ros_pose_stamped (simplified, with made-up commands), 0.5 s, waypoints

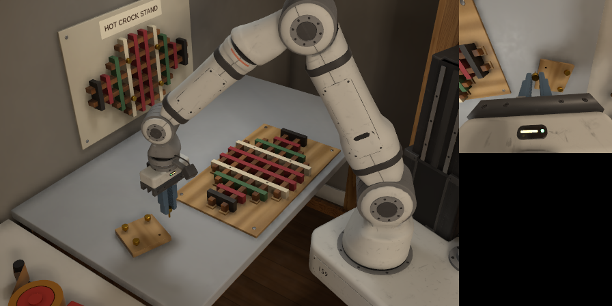R 400 -331 887, 1 -1 -100, 97 26 1, 14. Base. Camera 803 534 1671, -46 -69 -56, -83 56 -2
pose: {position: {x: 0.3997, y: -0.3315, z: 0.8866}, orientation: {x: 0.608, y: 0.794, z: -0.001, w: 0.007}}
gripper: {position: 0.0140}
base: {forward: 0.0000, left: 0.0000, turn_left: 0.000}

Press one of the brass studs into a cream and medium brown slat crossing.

pose: {position: {x: 0.1948, y: -0.3309, z: 0.8929}, orientation: {x: 0.588, y: 0.809, z: -0.004, w: 0.002}}
gripper: {position: 0.0000}
base: {forward: 0.0001, left: 0.0000, turn_left: 0.000}
